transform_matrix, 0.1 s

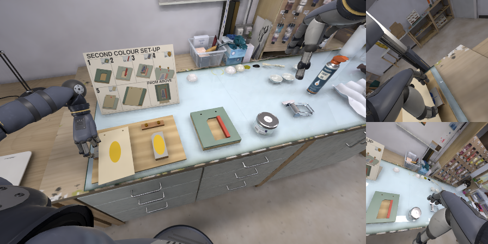R 537 -150 422, 0 0 -100, 100 0 0, 96, tips 15 -12 123, 21 106 124, 4 106 125, -13 107 122, -28 104 102. L 342 457 76, 0 0 -100, 88 48 0, 65, tips 15 -7 124, 24 -87 126, 7 -87 125, -10 -41 66, -21 -39 59. Base. Camera 124 20 619, 61 16 -77, 26 -97 0
right matrix: 0.000 1.000 0.000 0.537 1.000 0.000 0.000 -0.150 0.000 0.000 -1.000 0.422; gripper: 0.096; thumb: 0.015 -0.012 0.123; index: 0.021 0.106 0.124; middle: 0.004 0.106 0.125; ring: -0.013 0.107 0.122; little: -0.028 0.104 0.102
left matrix: -0.480 0.877 0.000 0.342 0.877 0.480 -0.001 0.457 -0.001 -0.001 -1.000 0.076; gripper: 0.065; thumb: 0.015 -0.007 0.124; index: 0.024 -0.087 0.126; middle: 0.007 -0.087 0.125; ring: -0.010 -0.041 0.066; little: -0.021 -0.039 0.059
base: 0.000 0.000 0.000

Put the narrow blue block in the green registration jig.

left matrix: -0.480 0.877 -0.001 0.342 0.877 0.480 -0.001 0.458 -0.001 -0.001 -1.000 0.064; index: 0.024 -0.087 0.125; middle: 0.007 -0.086 0.125
